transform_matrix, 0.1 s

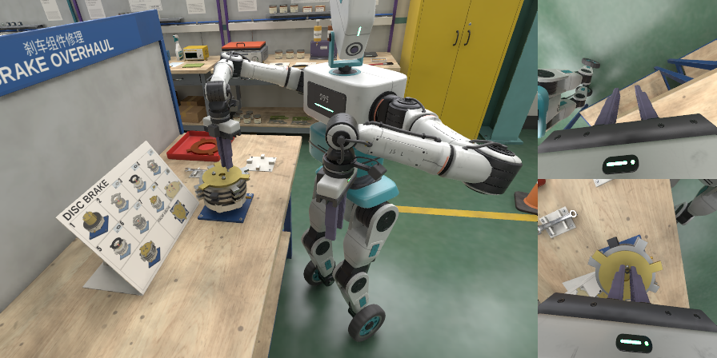R 474 -116 175, 0 -1 -100, -39 92 -1, 12. L 380 360 189, 0 0 -100, 86 50 0, 36. Base. Camera 767 798 707, -37 -75 -54, -88 47 -6
right matrix: -0.922 -0.386 0.000 0.474 -0.386 0.922 -0.009 -0.116 0.004 -0.008 -1.000 0.175; gripper: 0.012
left matrix: -0.502 0.865 -0.001 0.380 0.865 0.502 0.001 0.360 0.002 -0.001 -1.000 0.189; gripper: 0.036
base: 0.000 0.000 0.000

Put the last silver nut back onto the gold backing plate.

right matrix: -0.923 -0.384 0.000 0.474 -0.384 0.923 -0.009 -0.117 0.004 -0.008 -1.000 0.174; gripper: 0.000
